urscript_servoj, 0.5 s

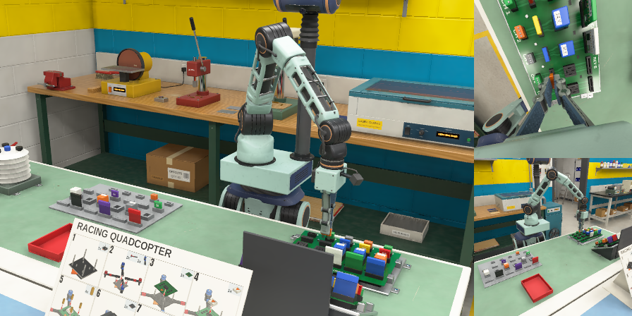R joints -37 30 21 105 -14 48 -26, 313 382 86, -1 -1 -100, 100 2 -1, 7. Torso joints 372. Base. Camera 1628 828 744, -83 -47 -32, -50 87 2
servoj([-0.6396, 0.5202, 0.3720, 1.8387, -0.2453, 0.8367, -0.4522])
rq_move(242)
set_torso([0.372])
set_base([0.000, 0.000, 0.0000])

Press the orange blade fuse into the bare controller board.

servoj([-0.6432, 0.5288, 0.3669, 1.8425, -0.2487, 0.8247, -0.4413])
rq_move(255)
set_base([0.000, 0.000, -0.0001])
